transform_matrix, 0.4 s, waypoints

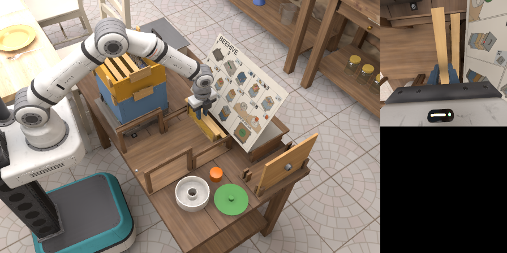R 662 -133 154, 0 -1 -100, 99 14 0, 21. Base. Camera 226 -966 1288, 25 56 -79, 91 -42 0
matrix: -0.144 0.990 0.001 0.662 0.990 0.144 -0.010 -0.133 -0.010 0.000 -1.000 0.154; gripper: 0.021
base: 0.000 0.000 0.000

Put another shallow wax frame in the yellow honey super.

matrix: -0.143 0.990 0.001 0.640 0.990 0.143 -0.010 -0.123 -0.010 0.000 -1.000 0.304; gripper: 0.010
